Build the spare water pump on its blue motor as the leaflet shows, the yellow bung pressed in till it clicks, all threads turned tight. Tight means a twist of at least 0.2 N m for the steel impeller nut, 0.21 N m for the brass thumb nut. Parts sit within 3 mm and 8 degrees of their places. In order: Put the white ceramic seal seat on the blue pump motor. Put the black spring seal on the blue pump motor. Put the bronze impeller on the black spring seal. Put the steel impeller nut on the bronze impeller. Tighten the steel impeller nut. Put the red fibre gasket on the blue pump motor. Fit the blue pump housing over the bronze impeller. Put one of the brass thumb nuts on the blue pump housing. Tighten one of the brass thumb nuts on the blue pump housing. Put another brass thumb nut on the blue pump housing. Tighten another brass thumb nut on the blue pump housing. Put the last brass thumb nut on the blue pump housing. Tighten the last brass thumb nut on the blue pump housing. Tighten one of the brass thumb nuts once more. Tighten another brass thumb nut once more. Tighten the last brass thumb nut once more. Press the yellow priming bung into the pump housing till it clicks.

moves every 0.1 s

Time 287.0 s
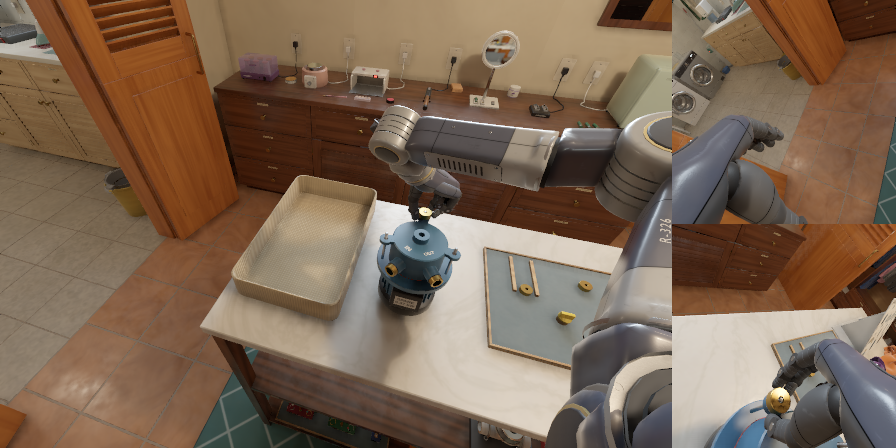C545 R544611374500600500593500537028t515523624i523565626m507566626r490543556l478542550e584550323 L373585297500600500554501416096t515512623i521394624m504394625r487393622l472396602e375571211 E488545

Rr500499504l500499503
Rt500498501i500503500r500500505l501498505
Rr500499505l501499502
Ri500499500r500500504l500500502
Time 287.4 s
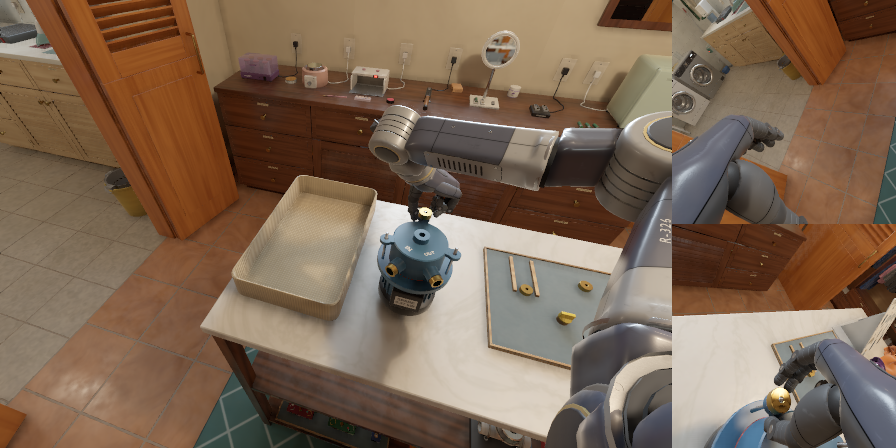C545 R544611374501600500593500537035t515521624i523571626m507571626r490541562l478540556e585550323 L374585297500600500554501416096t515512623i521394624m504394625r487393622l472396602e376571211 E488545

Rt500498500r500500502l500500502
Rr500500502
Rl501500502
hold
R500503502r500499501l500500501
Rt501499500l500500501
hold
R500503502
Rl501499501
hold
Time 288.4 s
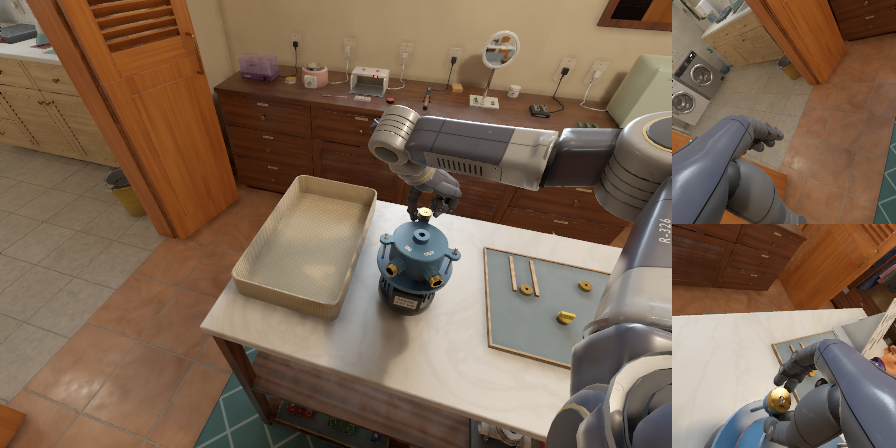C545 R544611374500600500593500537035t515521624i524570626m507571626r490540566l479539559e584550323 L374585298500600500554501416096t515512623i521394624m504394625r487393622l472396602e376571211 E488545

R500503502500488500500
R501503502500468501500e522487483
R501504501500453501500e534496475
R502504500500448500500e538504470
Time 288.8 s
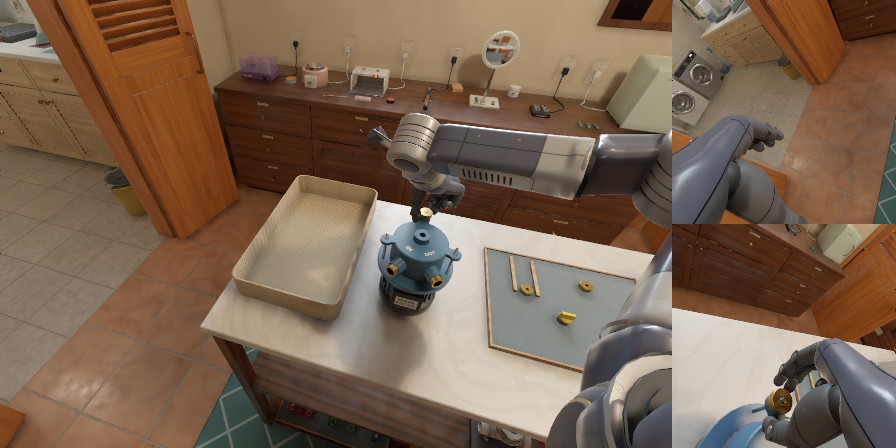C545 R544611374500600500570500572035t517521624i524570626m507571626r490540566l479539560e594549317 L374586297500600500554500416096t515512623i521394624m504394625r487393622l472396602e376571211 E488545

R502504501500448500500t498499501e537503466
R501504502500448500500e533503465
R501504502500450500500t497499500e528506467
R501504502500455500500t496499500e521507473
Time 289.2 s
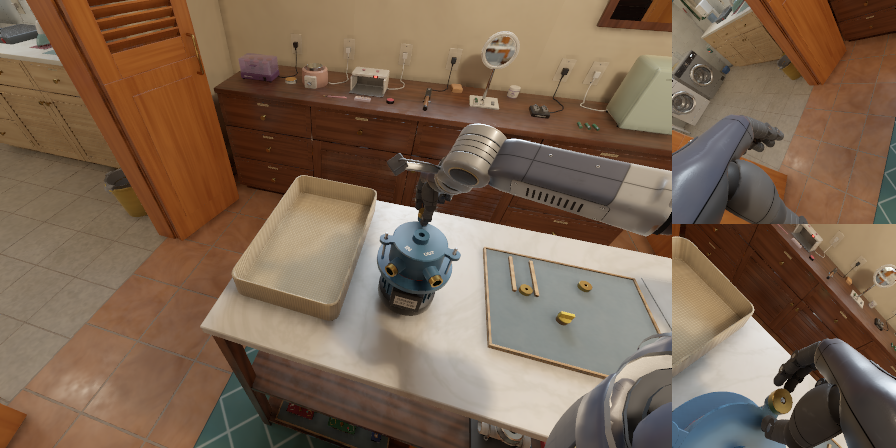C545 R544611374500600499500501600035t517521625i524570626m507571626r490540566l479539560e609554303 L373586298500600500554501416096t515512623i521394624m504394625r487393622l472396602e376572211 E488545

R502504502500458500500e515508479
R503504502500460501500t496499500
R503504503500461501500
R503503503500461500500
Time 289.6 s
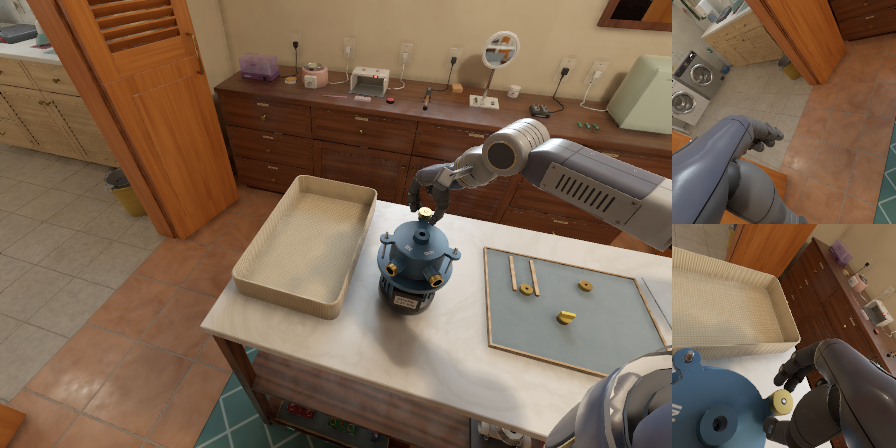C545 R544611374500600499443501582035t515521625i524570626m507571626r490540566l479539560e613562298 L373585298500600500554501416096t515512623i521394624m504394625r487393622l472396602e375571212 E488545

R502503503501459500500e494527508
R501503504500456501500t499500500
R501502503500453501500t501503500
R501501502500450500500t502503500
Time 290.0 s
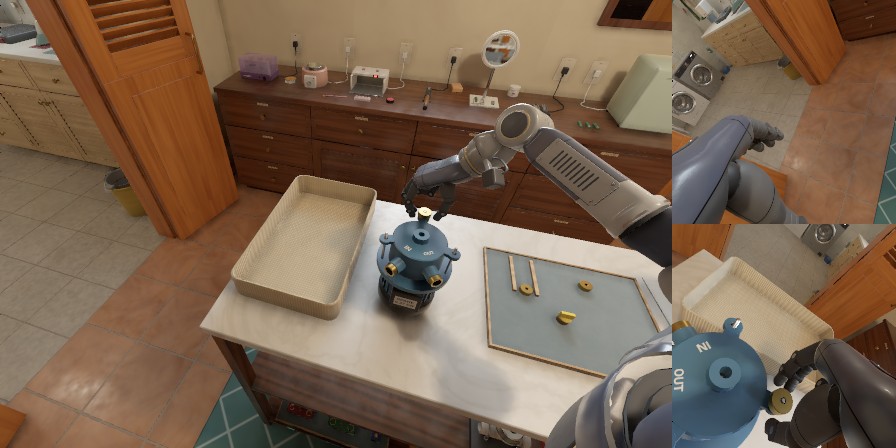C545 R544612374500600500405500530035t513521625i524570626m507571626r490540566l479539560e606574305 L373585298500600500554501416096t515512623i521394624m504394625r487393622l472396602e375571211 E488545

R501501503500449500500e472490532
R501501504500450500500e469480532
R501501502499465500500e478484520
Ri502501500
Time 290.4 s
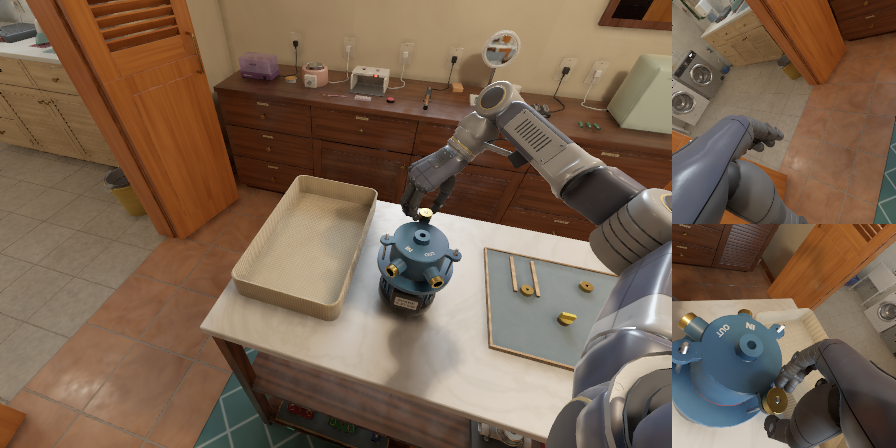C545 R544611374499600500406499465031t515523625i522568625m507571626r490540566l479539560e593570318 L373586297500600500554500416096t515512623i521394624m504394625r487393622l472396602e376571210 E488545

R504502499499497499500t500503500i502499500m500496499
Rt500506500i502497501m500494500
Rt500501500m500494500
Ri500494500m500495500
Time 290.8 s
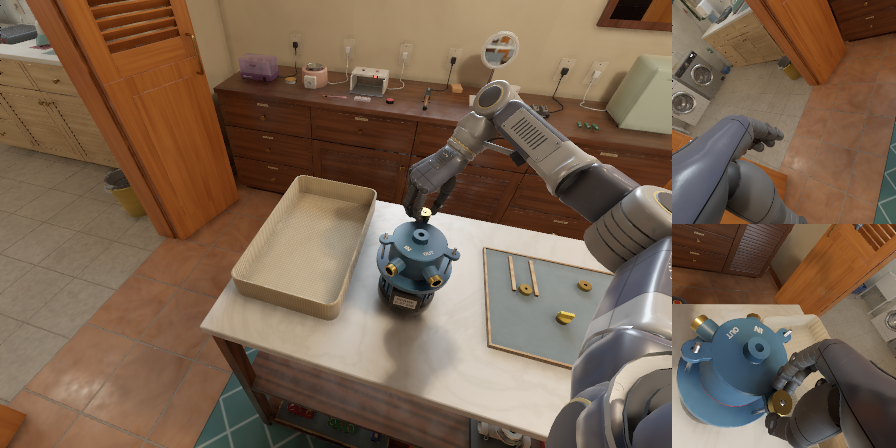C545 R544611374500600500407500462025t515526625i524565626m507565626r490540566l479539560e592570320 L373585297499600501554501416096t515512623i521394624m504394625r487393622l472396602e375572211 E488545

Ri500493500m500494500
Ri500493500m500494500
Ri500493499m499499499
Ri499492499
